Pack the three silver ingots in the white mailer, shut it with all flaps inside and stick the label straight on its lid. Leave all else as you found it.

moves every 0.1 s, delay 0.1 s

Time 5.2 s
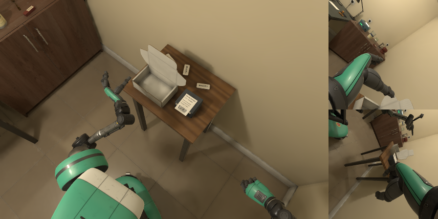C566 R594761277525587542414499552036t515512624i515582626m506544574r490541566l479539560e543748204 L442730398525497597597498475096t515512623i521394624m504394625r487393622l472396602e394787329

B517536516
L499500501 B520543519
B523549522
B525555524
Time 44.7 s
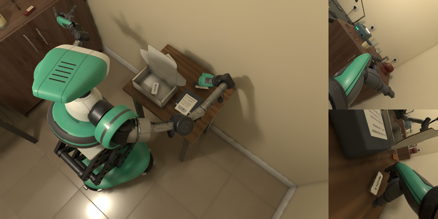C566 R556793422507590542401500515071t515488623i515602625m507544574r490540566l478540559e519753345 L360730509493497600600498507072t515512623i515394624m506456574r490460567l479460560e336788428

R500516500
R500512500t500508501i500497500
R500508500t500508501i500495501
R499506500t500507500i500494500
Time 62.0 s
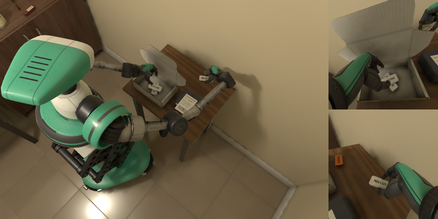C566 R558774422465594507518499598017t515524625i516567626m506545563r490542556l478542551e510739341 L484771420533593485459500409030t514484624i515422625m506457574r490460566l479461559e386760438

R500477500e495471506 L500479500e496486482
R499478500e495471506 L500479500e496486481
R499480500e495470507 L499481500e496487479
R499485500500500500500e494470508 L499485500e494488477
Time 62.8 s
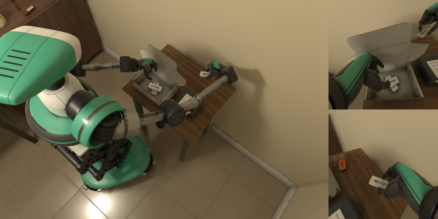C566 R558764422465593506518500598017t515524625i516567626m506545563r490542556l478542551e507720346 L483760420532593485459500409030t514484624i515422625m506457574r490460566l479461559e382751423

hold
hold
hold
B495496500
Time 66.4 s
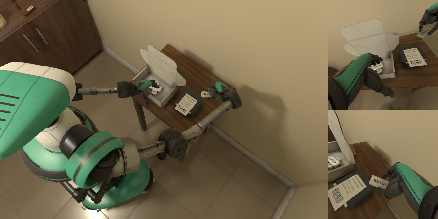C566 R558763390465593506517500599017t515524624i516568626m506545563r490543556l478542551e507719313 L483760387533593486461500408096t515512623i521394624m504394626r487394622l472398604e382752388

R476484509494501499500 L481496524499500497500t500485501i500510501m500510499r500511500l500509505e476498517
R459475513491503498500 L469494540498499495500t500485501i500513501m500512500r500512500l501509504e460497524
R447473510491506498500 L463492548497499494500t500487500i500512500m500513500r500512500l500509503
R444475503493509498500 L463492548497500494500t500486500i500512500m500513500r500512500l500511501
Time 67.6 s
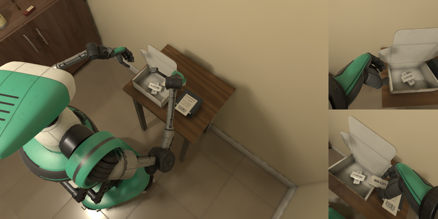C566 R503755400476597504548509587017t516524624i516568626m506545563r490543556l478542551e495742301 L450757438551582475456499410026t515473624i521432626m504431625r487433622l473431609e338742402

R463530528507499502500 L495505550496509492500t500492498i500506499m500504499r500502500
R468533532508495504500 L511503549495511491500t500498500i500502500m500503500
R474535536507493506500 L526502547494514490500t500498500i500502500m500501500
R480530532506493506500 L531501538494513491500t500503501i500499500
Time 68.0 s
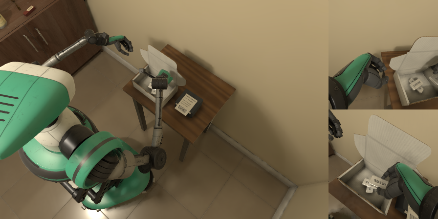C566 R488768413472595512546502589017t516524624i516568626m507545563r490543556l478542551e486748304 L450758457555575463445500417020t515470624i521436625m504434625r487435622l473432609e338738407

R490516518504495504500 L521499520497508495500t500501501m500501500
R498504505 L508500504
L501499497
R500497498
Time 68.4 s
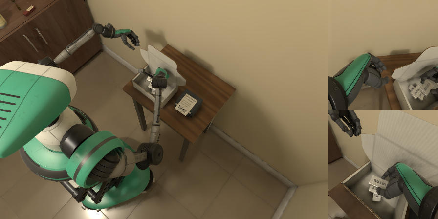C566 R484774420467593514541501591017t516524624i516568626m507545563r490543556l478542551e482749308 L457758465556569454437500423021t515471625i521436625m504435625r487435622l473432609e352737412

hold
hold
R501499501
R501498500
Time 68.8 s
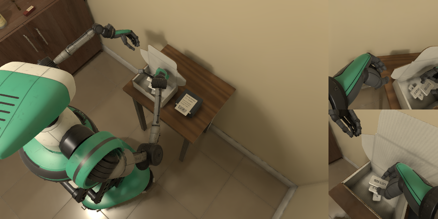C566 R484774419467593514541501591017t516524624i516568626m507545563r490543556l478542551e482749308 L457758465556570455437500422021t515471625i521436625m504435625r487435622l473432609e352737412

R501498500 L500499499
hold
hold
hold
R500512499
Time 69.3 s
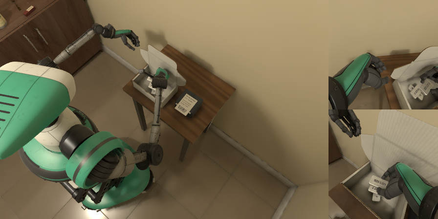C566 R484774420467593514541500591017t516524624i516568626m507545563r490543556l478542551e483749308 L457758465556570455437500422021t515471625i521436625m504435625r487435622l473432609e352737412

R500526498
R500534498
R500529499
R500523499
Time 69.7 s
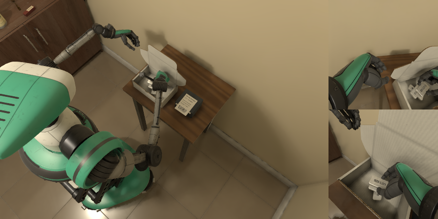C566 R484783419467593514541501591017t516524624i516568626m507545563r490543556l478542551e481750307 L457758465556570455437500422021t515471625i521436625m504435625r487435622l473432609e352737412

R499516500t501513497i501487497
R499510500t500505499i500495499
R499506500t500499500i501500500
R500503499t500499500i501501500
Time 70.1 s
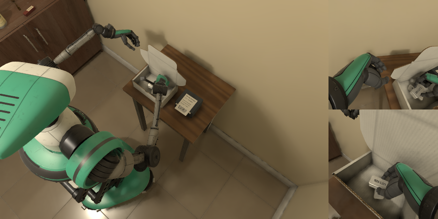C566 R484791419467593514541500591018t516524624i515568626m507545563r490543556l478542551e479751306 L457758465556570455437500422021t515471625i521436625m504435625r487435622l473432609e352737412

Rt500499500i500502500
Rt500498500i500502500
Rt500495500i500506500m500500502r500499501l500499501
Rt500493500i500508500m500499506r500500503l500500503
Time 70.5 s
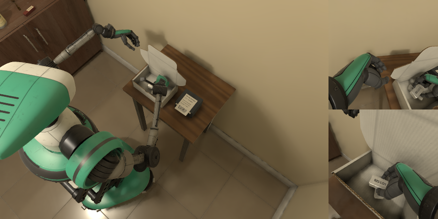C566 R484791419467593514541500591021t516522625i515571626m507545563r490543556l478542551e479752306 L457758465556570455437500422021t515471625i521436625m504435625r487435622l473432609e352737412

Rt500495500i500506500m500498507r500499504l500499504
Rm500499507r500498507l501497504
Rm500500505l501498504
Rr500499505l501499503
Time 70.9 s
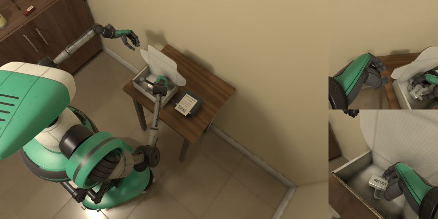C566 R484792419467593514541500591030t515516625i515578626m506543570r490541561l478540555e479752306 L457758465556570455437500422021t515471625i521436625m504435625r487435622l473432609e352737412

Rm500500502r500500502
Rr500500501l500500502
R499499499t500501500
hold
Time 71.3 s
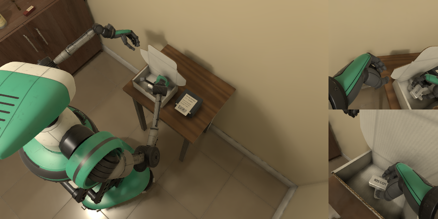C566 R484792419467593514541500591031t515515625i515578626m506543574r490540566l478539559e479752306 L457758465556570455437500422021t515471625i521436625m504435625r487435622l473432609e352737412

hold
hold
R500491501
R500481501
R501469499
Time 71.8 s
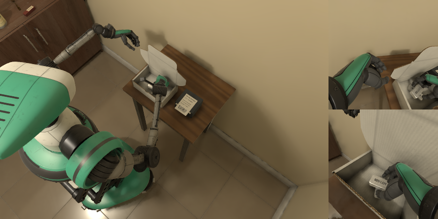C566 R484791419467593514541501591030t516516625i515578626m506543574r490540566l478539560e479752306 L457758465556570455437500422021t515471625i521436625m504435625r487435622l473432609e352737412

R502464495501501500500
R508466484503503504500
R516473470505506509500
R523481460507508512500
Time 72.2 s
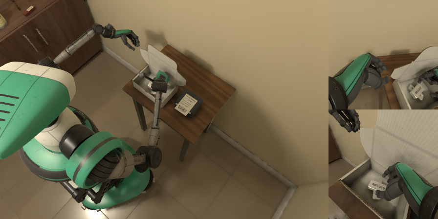C566 R485777417466593517542499591030t516516625i515578626m506543574r490540566l478539560e482751304 L457758465556570455437500422021t515471625i521436625m504435625r487435622l473432609e352737412

R525486458507508512500
R517492472505505508500
R507497489502502504500 L500500500
hold
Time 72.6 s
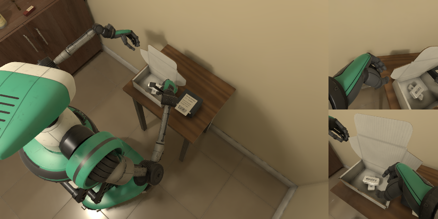C566 R493771403456585529552498586030t515516625i515578626m506543574r490540566l478539560e483752288 L457758465556570455437500423021t515471625i521436625m504435625r487435622l473432609e352737412

hold
hold
Rt499499500i500501500m500500501
Rt499493501i500508501m499501512r500500503l501500501
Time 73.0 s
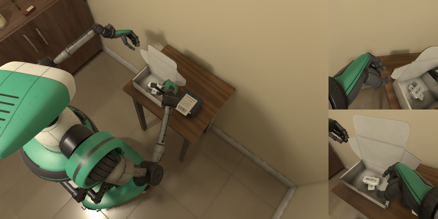C566 R493771403455584529552498586030t516516625i515578626m506543574r490540566l478539560e483752288 L457758465556570455437500422021t515471625i521436625m504435625r487435622l473432609e352737412

Rt500483501i503518501m498511532r499502527l502497513
Rt500477499i505520499m498540546r497527551l499509538
Rt500480497i505517497m498559535r496559548l493541546
Rm500549515r499557525l492564526
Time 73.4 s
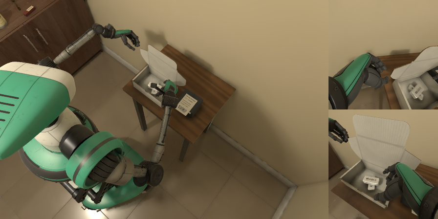C566 R493771403455584529552499586063t515499626i518597627m504557610r489544598l480537579e483752288 L457758465556570455437500422021t515471625i521436625m504435625r487435622l473432609e352737412

Rm500522501r501532505l493551503
Rm500508499r501514498l500523494
Rr500508498l500509496
hold
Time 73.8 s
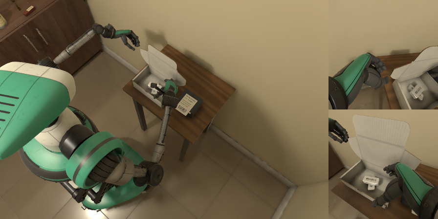C566 R493771403455584529552498586096t515488623i521606624m504604625r488601623l471600605e483752288 L457758465556570455437500422021t515471625i521436625m504435625r487435622l473432609e352737412

Rl500503498
Rr500501500
hold
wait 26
R502498497499500500500t500502501i500499500m500499500r500499500l500499501
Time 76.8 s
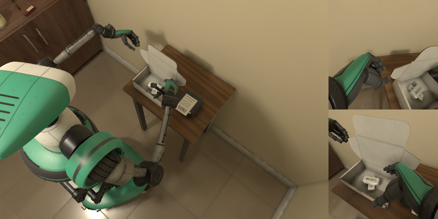C566 R493771403455584529552499586096t515488623i521606624m504606625r488607621l472603603e483752288 L457758465556570455437500422021t515471625i521436625m504435625r487435622l473432609e352737412

R515492486496498497500t500512501i500494501m500493500r500493500l500495503 L501499499
R531486475493496494500t500517501i500489501m500488500r500488500l500491505
R544487469494497495500i500486500m500487500r500488500l500492504
R549492470496499498500t500511500i500488500m500487500r500488500l500490503
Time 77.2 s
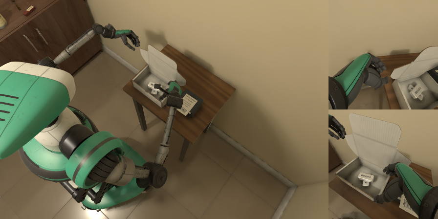C566 R501768396459588522549501587079t515502624i521596626m504597625r488597621l472595607e487750286 L457758465556570455437500423021t515471625i521436625m504435625r487435622l473432609e352737412

R553494477500503502500t500513500i500488500m500488500r500488500l500489502
R553492487504506505500t500513500i500487500m500488500r500488500l500489501
R543492499506507507500t500511500i500488500m500488500r500488500l500488500
R529493508506507507500t500509500i500488500m500488500r500488500l500489500
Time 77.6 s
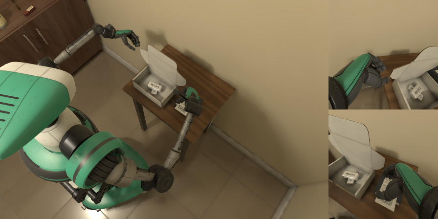C566 R522765388456586526553502585048t515517624i521579625m504581625r488581621l472581610e493745282 L457758465556570455437500422021t515471625i521436625m504435625r487435622l473432609e352737412

R521493514506506507500t500509500i500488500m500488500r500488500l500489500
R519493515506506506500t500508500i500495500m500490500r500490500l500496500 L500499500
R514493516506505507500t500502500i500496500m500495500r500495500l500496500
R508493518506504507500t500503500m500497500r500497500
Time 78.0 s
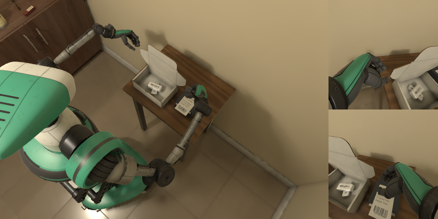C566 R531762394451579536560500580025t515527624i521567625m504566625r488567622l472570609e495744288 L457758465556570455437500422021t515471625i521436625m504435625r487435622l473432609e352737412

R505492519506503508500t501505499i500495499
R504492518506503507500t500501500i500499500
R502495512504502505500t500500501
Rt500499500
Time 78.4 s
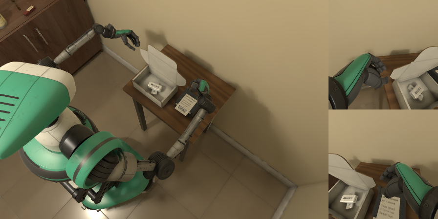C566 R533758402444570544563501578020t515529624i521564625m504565625r488565622l472568610e495743295 L457758465556570455437500422021t515471625i521436625m504435625r487435622l473432609e352737412

R500499500
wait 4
L499499500
hold
hold
